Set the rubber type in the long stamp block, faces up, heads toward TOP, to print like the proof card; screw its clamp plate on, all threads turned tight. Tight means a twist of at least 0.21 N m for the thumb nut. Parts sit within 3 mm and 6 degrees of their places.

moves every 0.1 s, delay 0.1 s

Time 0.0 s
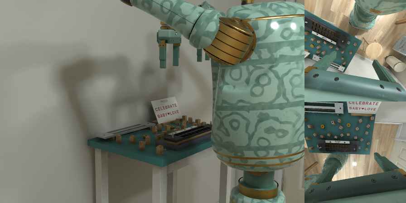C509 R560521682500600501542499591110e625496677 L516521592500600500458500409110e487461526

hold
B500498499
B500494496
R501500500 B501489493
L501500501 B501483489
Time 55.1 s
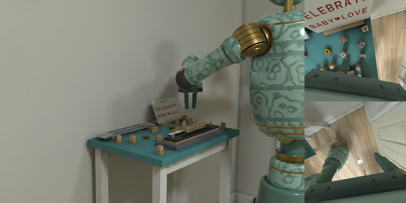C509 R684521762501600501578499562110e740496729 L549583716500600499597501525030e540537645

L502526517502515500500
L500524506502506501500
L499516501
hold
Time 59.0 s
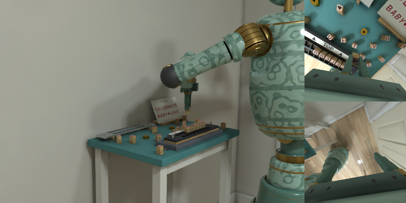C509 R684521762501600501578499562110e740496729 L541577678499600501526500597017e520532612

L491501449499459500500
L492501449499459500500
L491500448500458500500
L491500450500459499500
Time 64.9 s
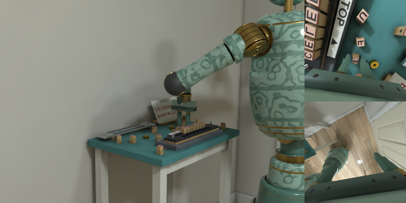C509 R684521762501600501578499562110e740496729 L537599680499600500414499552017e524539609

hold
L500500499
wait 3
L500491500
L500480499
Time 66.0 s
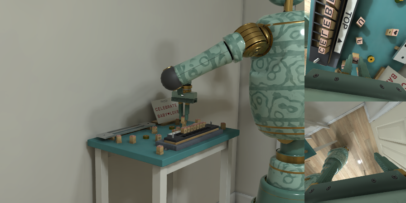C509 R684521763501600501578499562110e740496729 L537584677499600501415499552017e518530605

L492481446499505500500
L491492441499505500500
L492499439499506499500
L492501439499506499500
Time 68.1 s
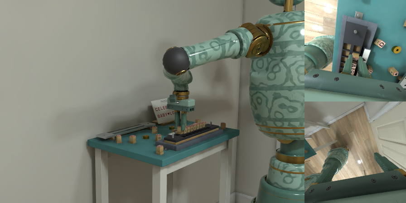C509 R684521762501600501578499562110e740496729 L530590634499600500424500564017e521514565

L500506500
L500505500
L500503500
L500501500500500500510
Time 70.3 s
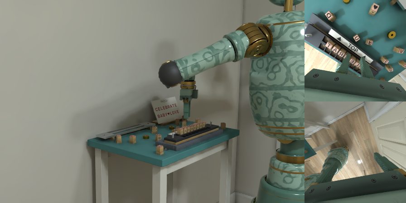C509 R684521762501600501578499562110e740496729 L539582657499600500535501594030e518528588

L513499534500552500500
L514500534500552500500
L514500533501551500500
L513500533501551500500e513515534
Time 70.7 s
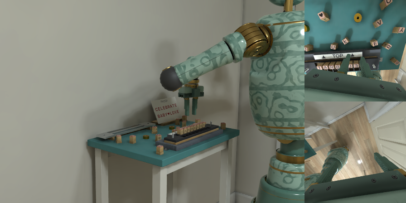C509 R684521763501600501578499562110e740496729 L546582673499600499593501537030e521535607

L513502533501550500500e516516533
L513507531500548500500e518517530
L509517523501535500500
L505526513501520500500
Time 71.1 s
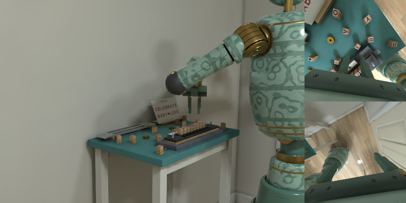C509 R684521763501600501578499562110e740496729 L551584686499600499595500469030e528542619

L502525504500509500500
L500516500
L500507499
L500502499501499500500
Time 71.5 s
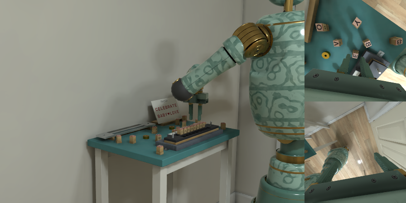C509 R684521762501600501578499562110e740496729 L552592688500600499590500457030e532546620

hold
hold
hold
L500505500500500500496
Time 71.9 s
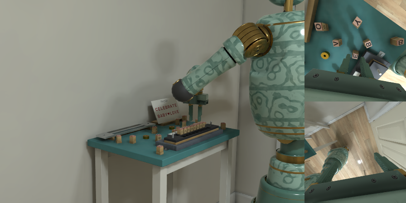C509 R684521762501600501578499562110e740496729 L552593688500600500591500458030e532546619

L500511500
L500513500
L501511500500499500500
L500508500
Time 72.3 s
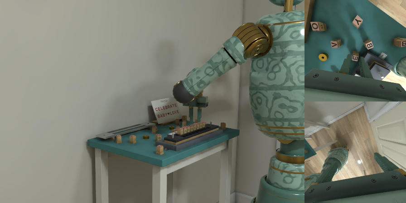C509 R684521762501600501578499562110e740496729 L551597688500600500591500458026e534549618

L500505500
hold
hold
L500500499501500500474
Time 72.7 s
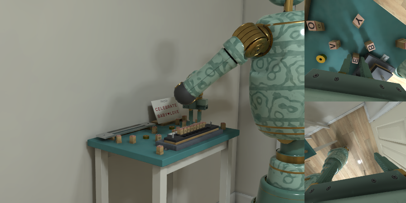C509 R684521762501600501578499562110e740496729 L552599688500600500591500459026e534549618

hold
hold
hold
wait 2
L501490500
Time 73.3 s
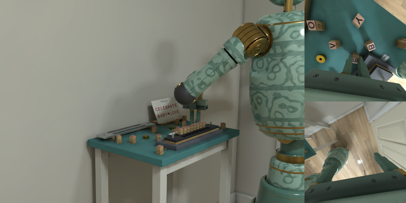C509 R684521763501600501578499562110e740496729 L551599688500600500591501459017e534549618

L500478499500499500500
L498462496500495500500
L496451492499489500500
L492457482499476500500
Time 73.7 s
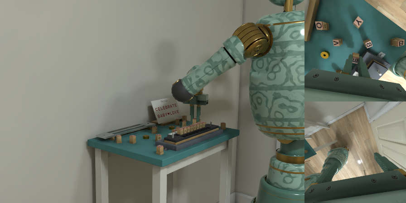C509 R684521763501600501578499562110e740496729 L551588687499600501593501463017e528542619

L488471472499462500500e478475479
L486486466500454499500e483482468
L485495465500451499500e486484464
L485499464499450500500e489485462
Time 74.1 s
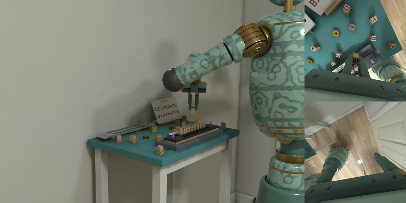C509 R684521763501600501578499562110e740497729 L547577678499600501600501508017e521535611

L485500463499450500500
L485500463499450500500
L485500464500450499500
L485500464500450500500
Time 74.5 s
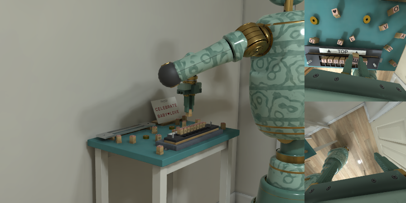C509 R684521762501600501578499562110e740496729 L540577661499600500563500578017e517526590

L485499465499451500500
L485500464499451500500
L485499464500451500500
L485500464500451500500
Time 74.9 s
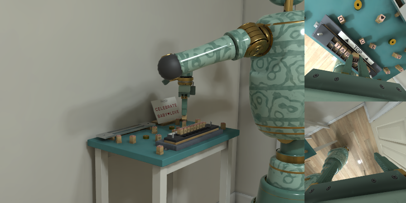C509 R684521763501600501578499562110e740496729 L534577646499600500497500600017e518517574

L485500465500451499500
L487503467500454499500
L489508473500461500500
L493518482499475500500
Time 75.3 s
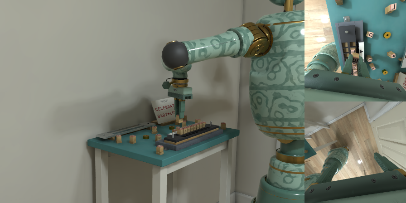C509 R684521762501600501578499562110e740496729 L528578632500600500435499576017e521506561

L496524492499489500500
L499521498500497500500
L500513499
L501506500
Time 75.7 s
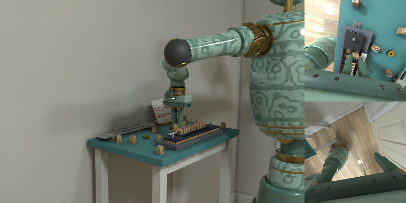C509 R684521763501600501578499562110e740496729 L526586629500600500423500564017e522508561

hold
hold
hold
hold
hold
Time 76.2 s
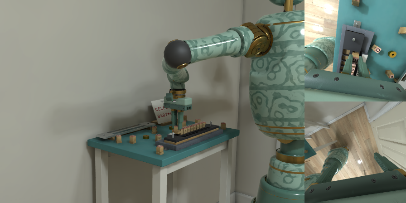C509 R684521762501600501578499562110e740496729 L526587629500600500423500564017e522508561

L500502499
L500504499
L500505500
L500505500
L500506500
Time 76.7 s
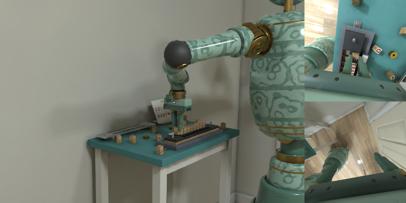C509 R684521762501600501578499562110e740496729 L526589629500600500423500564017e522509561

L500506500
L500506500
hold
L500501500500500500510
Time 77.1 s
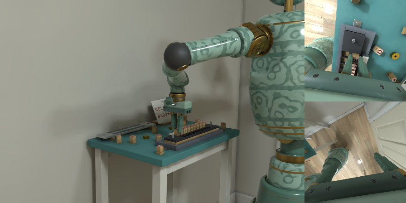C509 R684521762501600501578499562110e740496729 L526592629500600500423500564017e522510562

L501500499500500500504
hold
hold
L500500500
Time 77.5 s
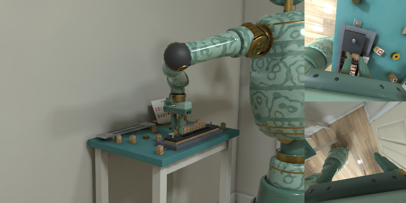C509 R684521762501600501578499562110e740496729 L526592629500600500423500564021e522510562

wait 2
L500498500
L500491500
L500482501500501500500
L504476507500507500500
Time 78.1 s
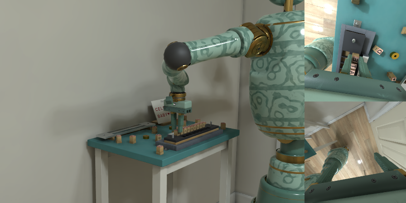C509 R684521762501600501578499562110e740496729 L526590629500600500423500564021e522510562

L509475515500515500509
L515483528500526500500
L520493537500535500500
L523500542500539500500
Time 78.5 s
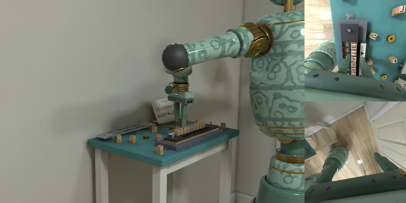C509 R684521762501600501578499562110e740496729 L532581640500600500450500587030e519515569

L524501543500540500500
L524500543500540500500
L524499542500540500500
L524499542501540500500
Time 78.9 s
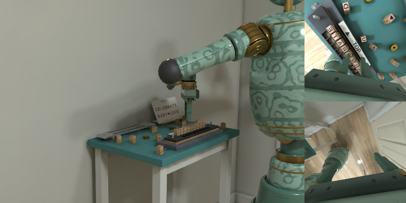C509 R684521762501600501578499562110e740496729 L542582657500600499506501600030e518527590

L524500542501541500500
L523500543501541500500
L523500542500540500500
L524499542500540500500
